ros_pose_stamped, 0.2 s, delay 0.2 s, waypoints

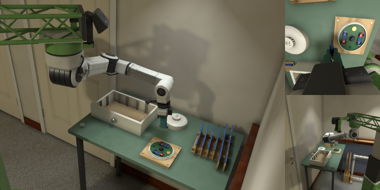R 809 49 938, 10 -5 -99, -51 -86 -1, 12. Base. Camera 326 -1011 1826, 27 81 -52, 96 -28 6
pose: {position: {x: 0.8094, y: 0.0486, z: 0.9375}, orientation: {x: 0.963, y: -0.263, z: 0.055, w: 0.012}}
gripper: {position: 0.0124}
base: {forward: 0.0000, left: 0.0000, turn_left: 0.000}

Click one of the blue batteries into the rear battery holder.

pose: {position: {x: 0.7974, y: -0.0098, z: 0.8864}, orientation: {x: 0.923, y: -0.382, z: 0.052, w: 0.018}}
gripper: {position: 0.0000}
base: {forward: 0.0001, left: -0.0001, turn_left: 0.000}
